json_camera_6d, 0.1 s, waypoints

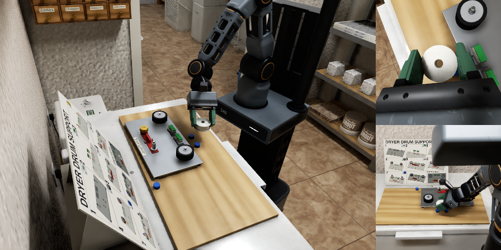R 52 -9 982, 4 98 -21, -98 0 -21, 54. Camera 657, 6 -81 -58
{"arm": {"position": [0.052, -0.009, 0.982], "rotation": [0.205, -0.213, -0.955, -0.978, -0.005, -0.208], "gripper": 0.054}}

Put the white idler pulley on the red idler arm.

{"arm": {"position": [-0.043, -0.002, 0.929], "rotation": [0.004, -0.209, -0.978, -0.990, -0.140, 0.025], "gripper": 0.045}}
